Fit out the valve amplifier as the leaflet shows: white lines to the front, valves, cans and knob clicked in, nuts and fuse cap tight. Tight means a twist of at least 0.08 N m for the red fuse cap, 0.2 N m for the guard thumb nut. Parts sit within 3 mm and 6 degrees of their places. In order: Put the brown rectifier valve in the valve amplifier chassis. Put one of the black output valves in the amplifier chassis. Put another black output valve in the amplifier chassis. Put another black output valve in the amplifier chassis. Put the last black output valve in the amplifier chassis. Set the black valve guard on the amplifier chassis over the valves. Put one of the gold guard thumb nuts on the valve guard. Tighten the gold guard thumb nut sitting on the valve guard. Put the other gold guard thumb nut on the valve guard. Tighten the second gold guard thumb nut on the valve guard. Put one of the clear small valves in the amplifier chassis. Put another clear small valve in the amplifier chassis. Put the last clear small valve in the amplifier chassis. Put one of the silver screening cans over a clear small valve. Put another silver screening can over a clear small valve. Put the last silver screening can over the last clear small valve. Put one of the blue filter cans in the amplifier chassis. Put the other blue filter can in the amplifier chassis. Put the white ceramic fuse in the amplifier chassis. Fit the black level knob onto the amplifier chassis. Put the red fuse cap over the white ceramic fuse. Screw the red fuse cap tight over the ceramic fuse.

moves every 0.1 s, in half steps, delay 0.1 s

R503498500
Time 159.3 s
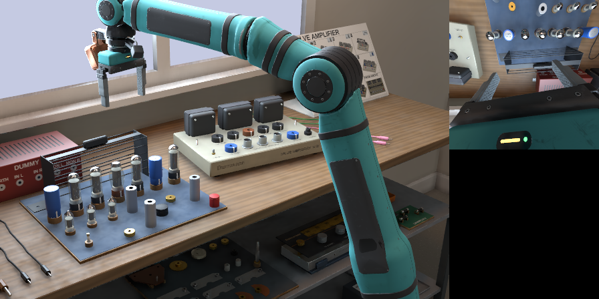C523 R436629621500600500436500423110

E491497
E467491
E434481
E400471
E375464
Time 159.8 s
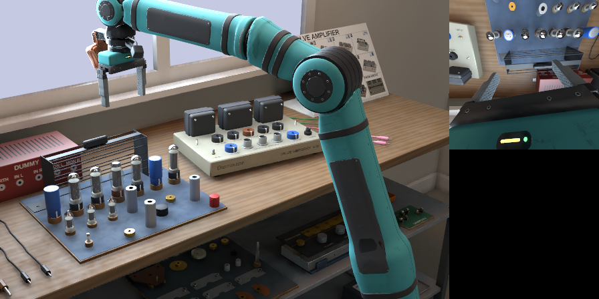C523 R436629621500600500436500423110

E364461
E367462
E386467
E417476
hold
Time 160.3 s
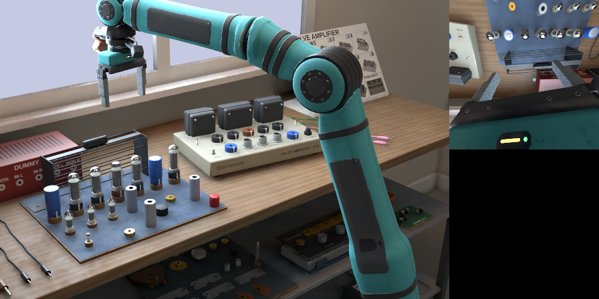C523 R436629621500600500436500423110

hold
hold
hold
hold
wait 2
R530498511500494500500
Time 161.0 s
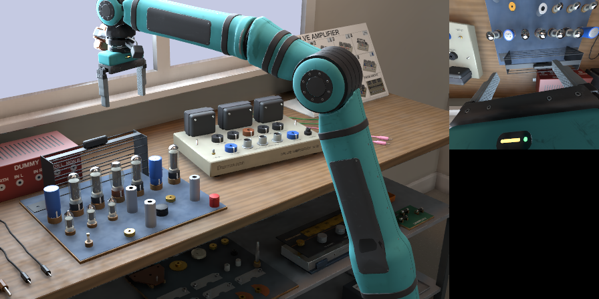C523 R436629621500600500436500423110

R561498527500488500500
R595498541500482500500
R613500551500478500500
R623502556501476502500
R626502557501474502500
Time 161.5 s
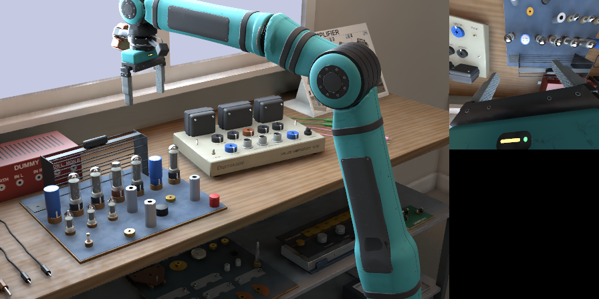C523 R452629628500600500444500417110

R626502557500474500500
R626502556500474500500
R625502558502474499500
R626502556502474499500
R626502555502474499500
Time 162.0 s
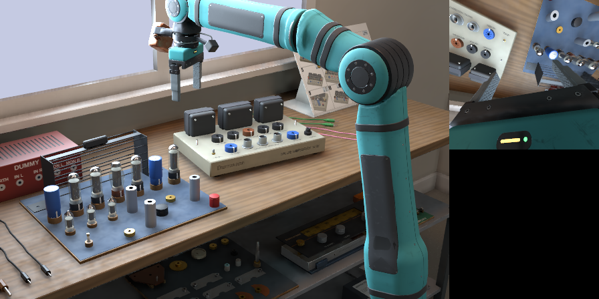C523 R478630641499600500462500408110

R626502555500474500500
R627502557500474500500
R625502557502476499500
R626502556501476498500
R625502556501474498500
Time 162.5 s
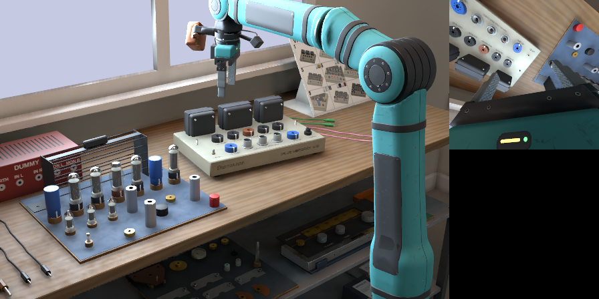C523 R504631653499600500480500402110

R626502556502474498500
R624502555500474498500
R625502556500474500500
R625502555500474500500
R626502555502476500500
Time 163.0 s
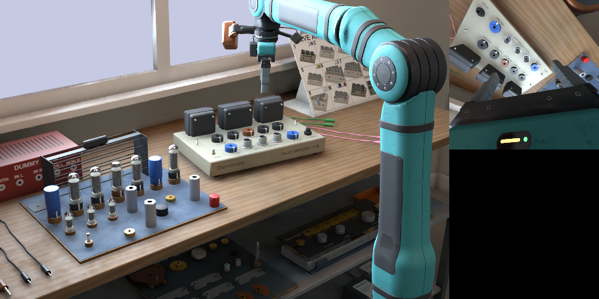C523 R531632665499600499499499400110

R624502555502476498500
R625502555502474498500
R625502555500474498500
R625502555500474498500
R625502556500476498500
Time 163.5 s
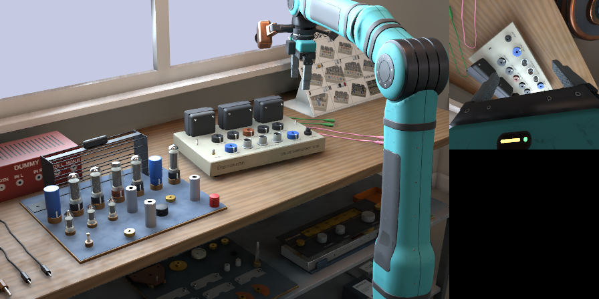C523 R557633678499600500518500402110

R624502557500476498500
R625502556500474498500
R624502555500474498500
R622502553501474498500
R606500547501478498500
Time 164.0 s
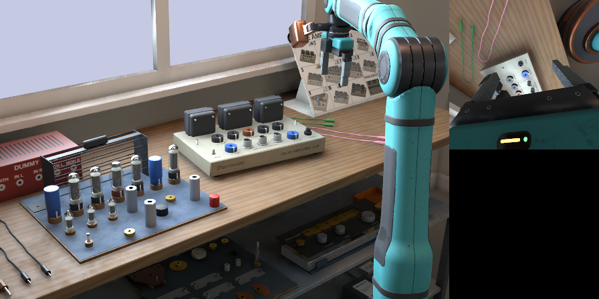C523 R584634690499600499536500407110

R586500538501484498500
R553500523501490498500
hold
hold
R501496498
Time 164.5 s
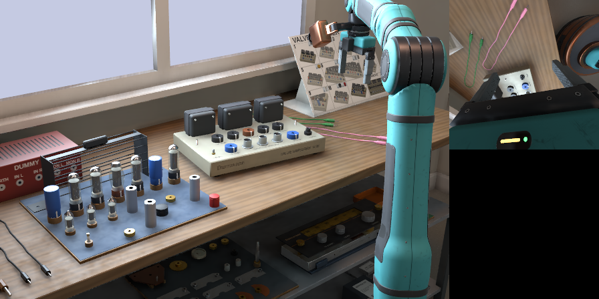C523 R598635696499600500545500411110

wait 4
R500496496
R500494496
hold
hold
hold
E501500
E516503
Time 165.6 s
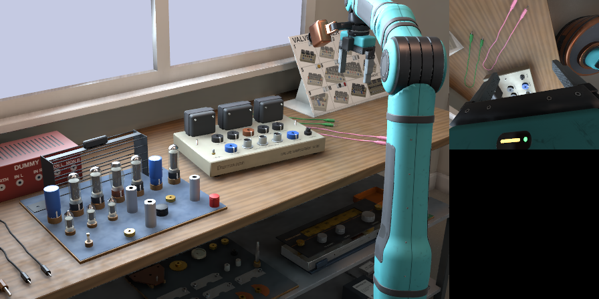C523 R598634696500600500545500411110

E543508
E578515
E610521
E632526
E642527
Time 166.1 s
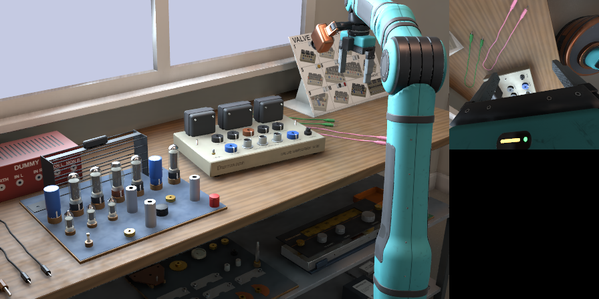C523 R598634696500600500545500411110

E638526
E621523
E592518
E556511
hold
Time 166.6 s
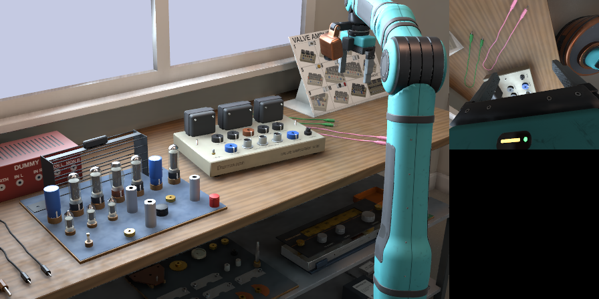C523 R598634696500600500545500411110

hold
hold
hold
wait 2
R480500483500500500460
R455504470500498500460
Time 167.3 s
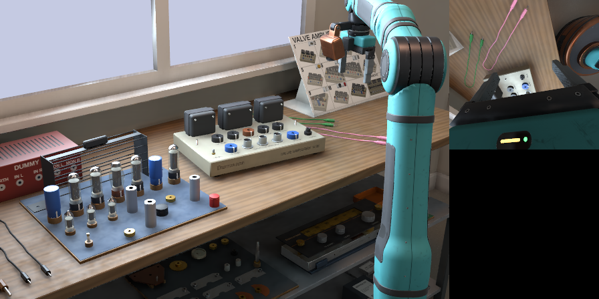C523 R598634696500600500545500411110

R421506451502496501460
R400508440502496501478
R386510430500496500500
R380512428500496500500
R377512425500496500500
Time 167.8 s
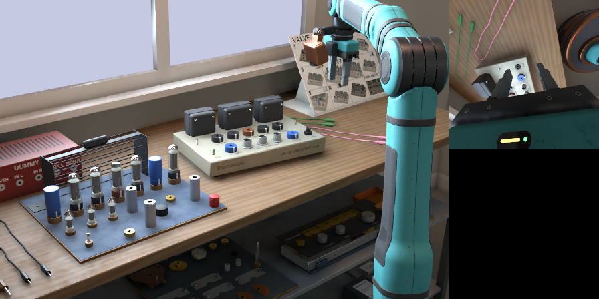C523 R582636687500600500547500412052

R376512426499496502500
R377510426499496502500
R377512425499496502500
R375510425501496503500
R375512424501496503500
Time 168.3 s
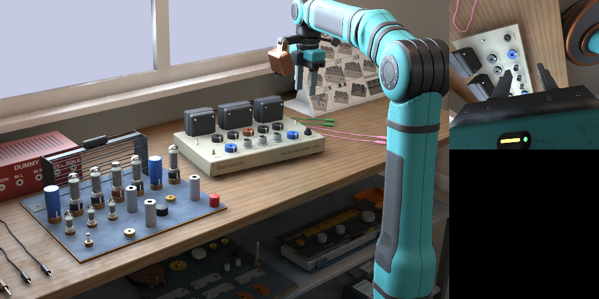C523 R558639674501600500549500413052

R375512425499494502500
R377512426
R376512426499496502500
R376512427501496503500
R374512425501496503500
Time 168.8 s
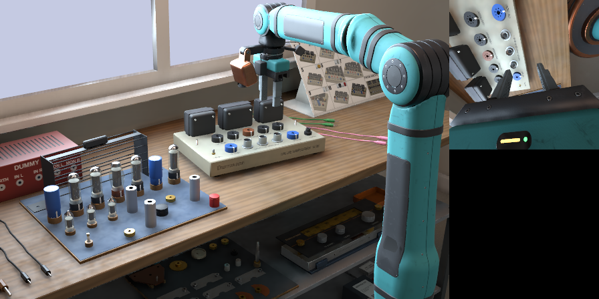C523 R529642657501600500552500415052

R375514425499496502500
R374514426499496502500
R375514428499494502500
R376512427
R376512426499496502500
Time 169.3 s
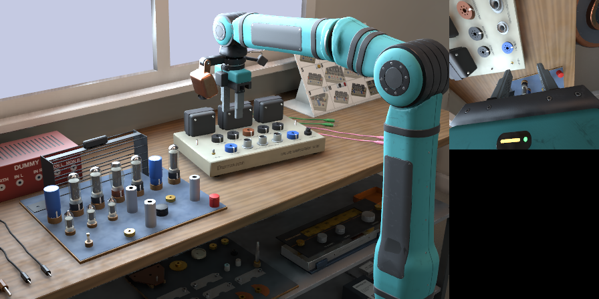C523 R503646642500600500555500416052

R374512425499496502500
R373512427499496502500
R374512426499494502500
R376512426
R375514427499496502500
